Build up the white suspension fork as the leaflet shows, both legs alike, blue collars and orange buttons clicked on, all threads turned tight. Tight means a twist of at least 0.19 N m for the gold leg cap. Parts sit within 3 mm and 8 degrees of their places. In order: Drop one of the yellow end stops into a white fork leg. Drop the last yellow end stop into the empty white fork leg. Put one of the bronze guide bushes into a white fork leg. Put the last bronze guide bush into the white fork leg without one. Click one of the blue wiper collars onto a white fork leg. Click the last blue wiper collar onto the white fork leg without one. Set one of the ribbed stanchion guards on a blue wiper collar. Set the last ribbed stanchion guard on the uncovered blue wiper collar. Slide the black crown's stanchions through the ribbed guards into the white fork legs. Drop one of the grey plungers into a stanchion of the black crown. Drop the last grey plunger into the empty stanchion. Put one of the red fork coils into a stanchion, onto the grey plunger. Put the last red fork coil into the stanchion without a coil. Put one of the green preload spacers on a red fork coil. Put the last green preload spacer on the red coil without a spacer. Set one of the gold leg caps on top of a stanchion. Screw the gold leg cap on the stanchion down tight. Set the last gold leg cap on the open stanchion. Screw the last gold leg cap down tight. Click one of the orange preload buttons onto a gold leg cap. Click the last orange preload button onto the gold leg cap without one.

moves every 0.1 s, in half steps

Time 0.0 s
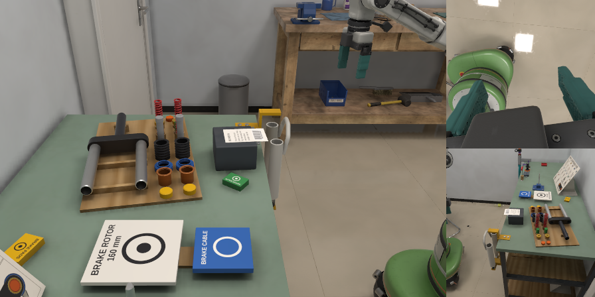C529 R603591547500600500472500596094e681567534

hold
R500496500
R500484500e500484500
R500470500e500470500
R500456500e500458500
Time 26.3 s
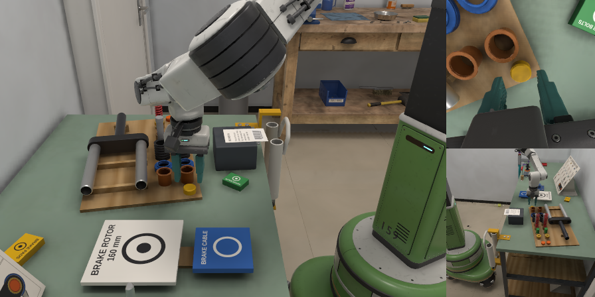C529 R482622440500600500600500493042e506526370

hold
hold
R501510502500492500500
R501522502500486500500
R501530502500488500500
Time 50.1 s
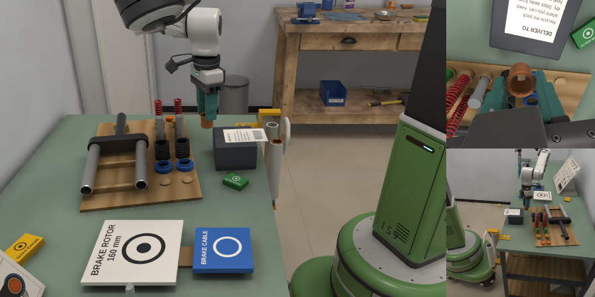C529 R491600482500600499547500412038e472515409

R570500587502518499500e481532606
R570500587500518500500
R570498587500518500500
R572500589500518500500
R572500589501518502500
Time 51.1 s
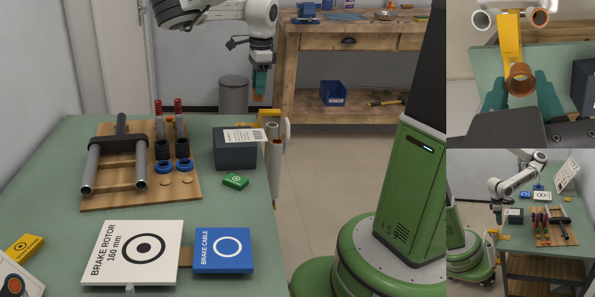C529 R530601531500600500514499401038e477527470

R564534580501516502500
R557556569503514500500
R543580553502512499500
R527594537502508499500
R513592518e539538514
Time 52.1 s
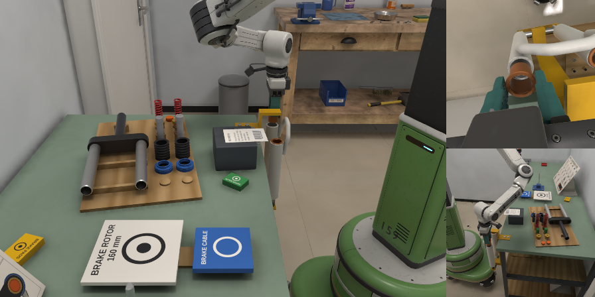C529 R544628549500600500502500400038e495540488

R499512498
R499522498
R500524500500502500500
R500520500
hold
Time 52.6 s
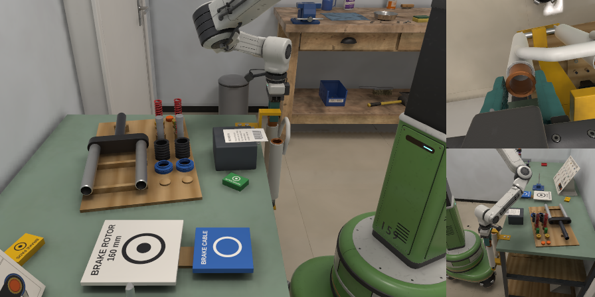C529 R544633549500600500501500400038e497543488

hold
hold
R500520500
R500536500498500501510
R500528500500500500508
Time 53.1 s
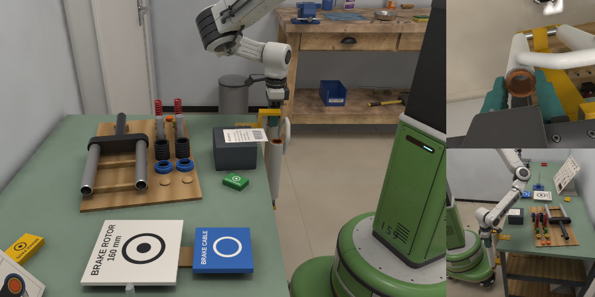C529 R544638549500600500501500400038e499545488

hold
hold
R500500500
hold
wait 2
R502466499
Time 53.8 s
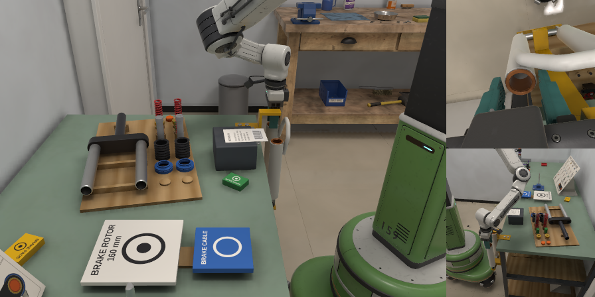C529 R544638549500600500501500400046e499545488

R500432497e471466504
R491406492
R483400480498498501497
R469408464498496501497
R454424444
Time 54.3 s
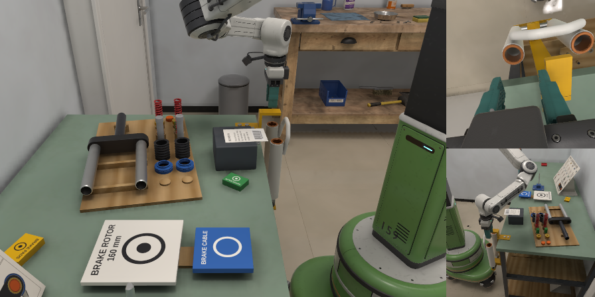C529 R540616545499600500503500400043e488535484

R441446429499496498500e437466427
R433466420499494498500e441470414
R429484416500494500500e449476404
R428494411498496501500
R428500411497496500500
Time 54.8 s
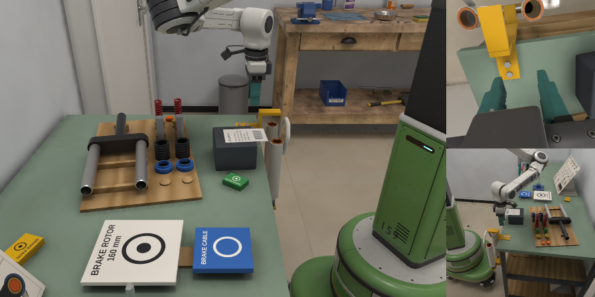C529 R523607524499600501507501400043e474528461

R428500414499494498500
R428500414500494500500
R427500415498494501500e482464397
R429500416e489462399
R428500414499494498500e497462396
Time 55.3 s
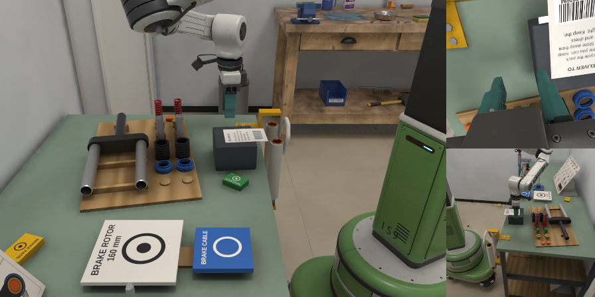C529 R504607501499600500511500401043e468520432

R428500414500494500500
R428500414500494500500
R429500416
R429502416500496500500
R433522423500494500500
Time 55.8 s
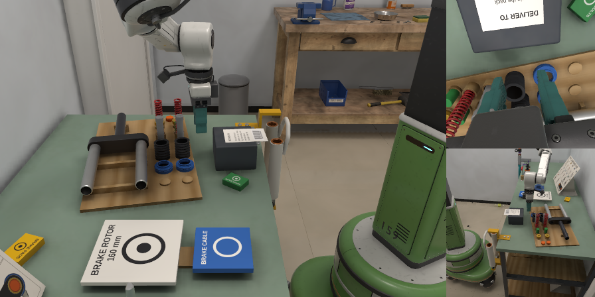C529 R485608478500600500516500401043e472511405

R444544432e520498453
R465560456498498501500
R484562482
R497540497
R500514500
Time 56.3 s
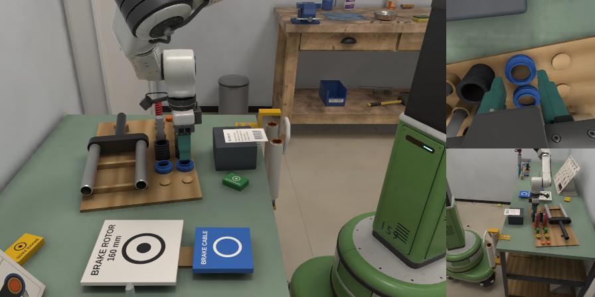C529 R477621468500600500518500402043e476515400

hold
hold
R500512500
R500524500
R501530502
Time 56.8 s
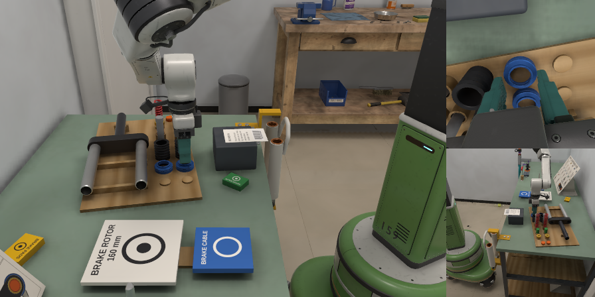C529 R476623468500600500518500402043e476517400

R501526502
R500516500
hold
R500500500
R500500500500500500481
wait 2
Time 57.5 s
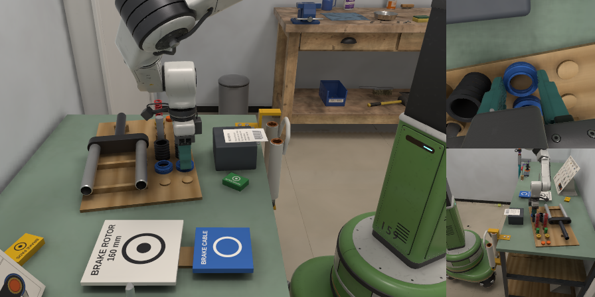C529 R476628468500600500518500402043e477520401

hold
hold
hold
hold
hold
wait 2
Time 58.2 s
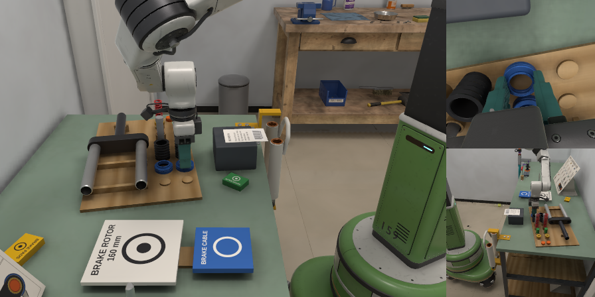C529 R476628468500600500518500402034e477520401

R500468500
R503436503
R514414509
R528412520e484446500
R550424536500504500500
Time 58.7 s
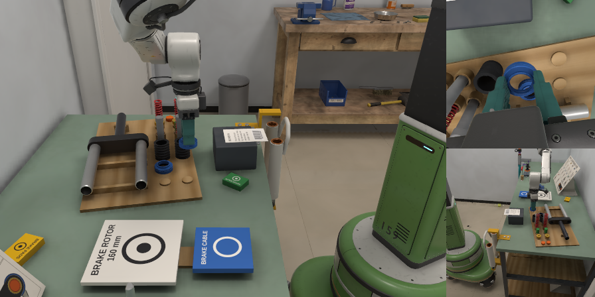C529 R480609471499600500518500402034e475510399

R569446552500506500500
R581472560499506498500
R585488561499506498500
R586496563500506500500
R586498563502506499500e488538587
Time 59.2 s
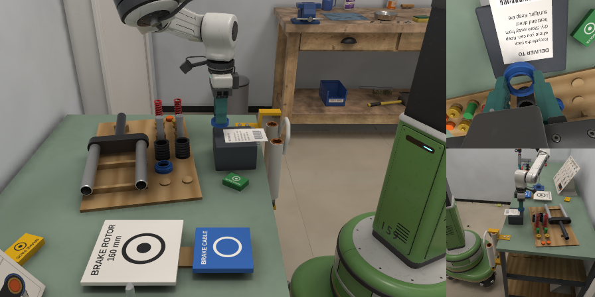C529 R502604487499600500512500401034e470514415

R586500563502506499500
R588500564500506500500
R588500564500506500500
R586500563500506500500
R585506561500506500500
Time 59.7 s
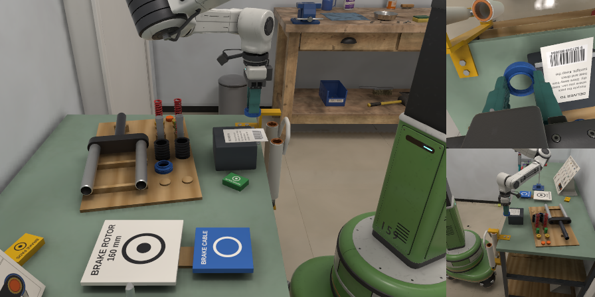C529 R525604504500600500507500400034e470526441

R583514563500508500500
R580532558e539544593
R570552550502504499500e544546578
R553576539503504500500
R535588525
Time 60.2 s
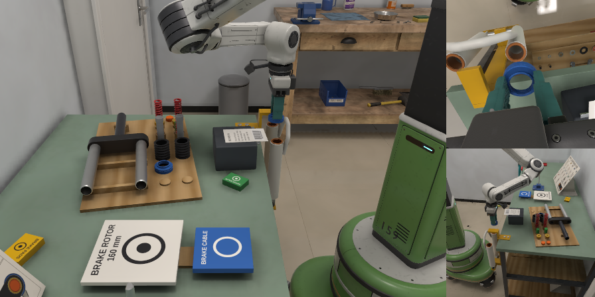C529 R543618517500600500502500400034e481539464

R519584513500502500500
R507570505
R500540500
R500512500
hold
hold
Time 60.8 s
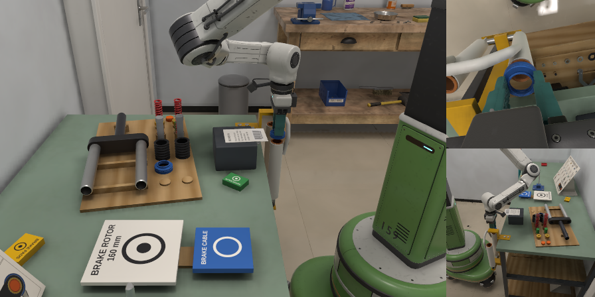C529 R544630518500600500501500400034e486546465

R500514500
R500528500
R500532500
R500526500
R502514499502500499500
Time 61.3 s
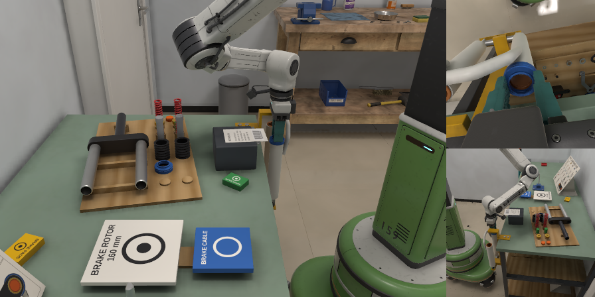C529 R544636518500600500501500400034e488548465

R500504500
hold
hold
R500512500
R500522500
R500524500
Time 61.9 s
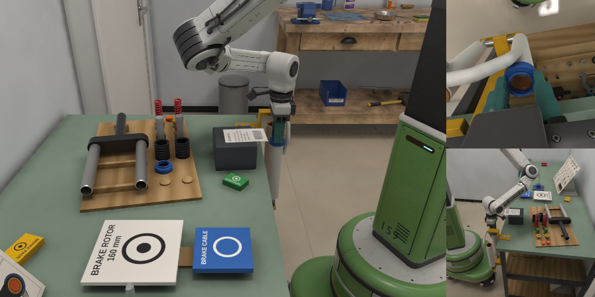C529 R544636518500600500502500400034e488548464

R500520500
R500508500
R500496500
R500494500
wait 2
R500494500500500500510
R500494500500500500508
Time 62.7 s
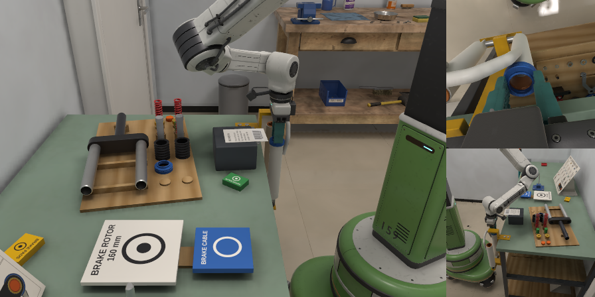C529 R544636518500600500501500400034e488548464

hold
hold
hold
hold
hold
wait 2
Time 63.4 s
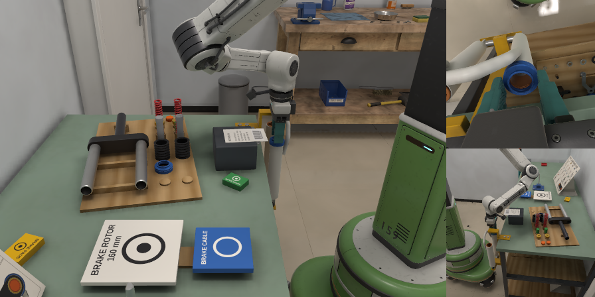C529 R544636518500600500501500400042e488548464

hold
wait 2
R500466500e488482508
R499430498
R488406492500496500500
R474402483500490500503
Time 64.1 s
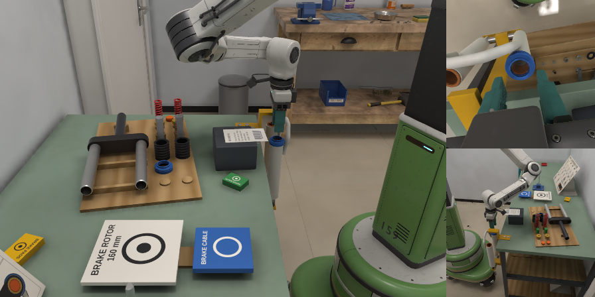C529 R543623517500600500502500400042e483543464

R451412471500484500500
R431432457498476501500
R415458444498472501500
R408478440499470498500e468460393
R407492438499468498500e478462389
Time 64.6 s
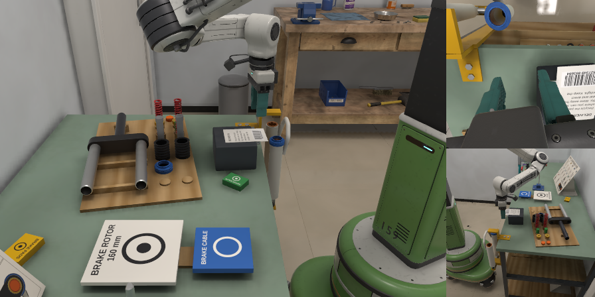C529 R525608506500600500524500403045e473532443

R404498438500468500500e489466390
R404500438500468500500
R404500438498468501500
R405500439498468501500
R405500439500468500500
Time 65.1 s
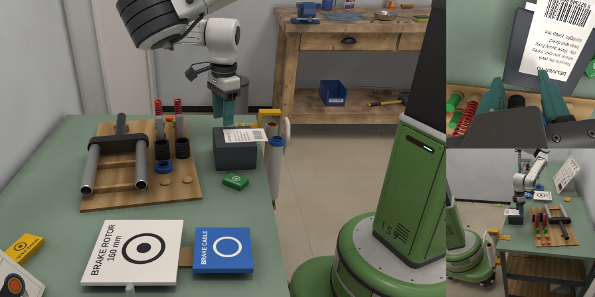C529 R499608489500600500551500414045e473523415

R405498439500468500500
R405498439500468500500e519474430
R404500438500468500500e519474439
R405504439500468500500
R412522444498470501500
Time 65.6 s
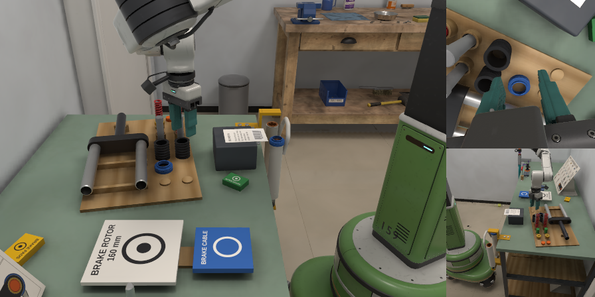C529 R474608472500600500575500433045e478517396

R424544452498474501500
R453560470500484500500
R480562486
R496540495501498502500
R500514500
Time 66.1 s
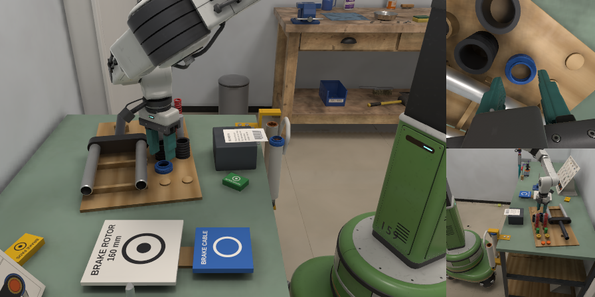C529 R463621465500600500583500444045e483524394

hold
R501500502
hold
hold
R501512502e497500508
R501526502
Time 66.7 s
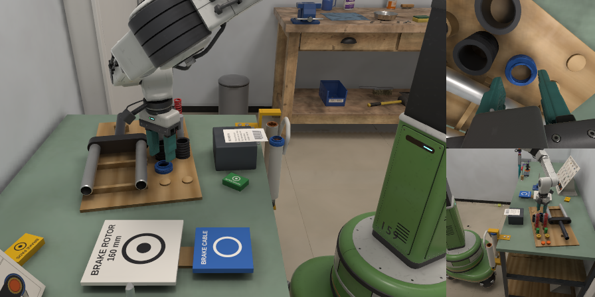C529 R463622465500600500583500444045e482525394

R500532500
R502528499
R500516500
hold
hold
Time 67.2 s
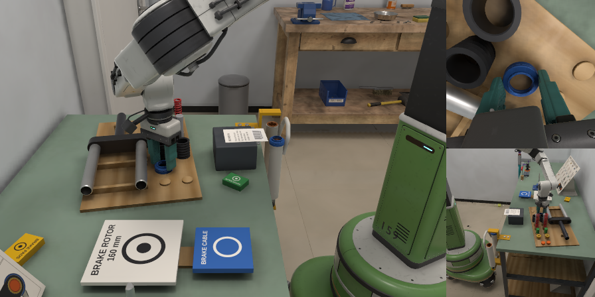C529 R463628465500600500583500444045e483528396

R500498500500500500490
R500498500500500500490
R500500500500500500479
hold
hold
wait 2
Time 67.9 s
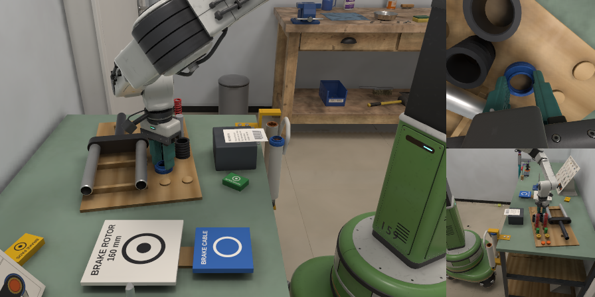C529 R463628465500600500583500444033e483528396

hold
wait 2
R500466500
R503430503
R515408514500506500500
R532408531499510498500e476448503
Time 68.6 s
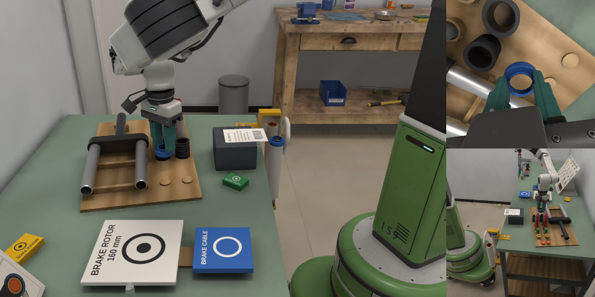C529 R465613467500600501581501442033e482521393

R550426552499516498500
R565452568500522500500
R575476578500526500500
R581490581500526500500
R581498581500526500500e473516587
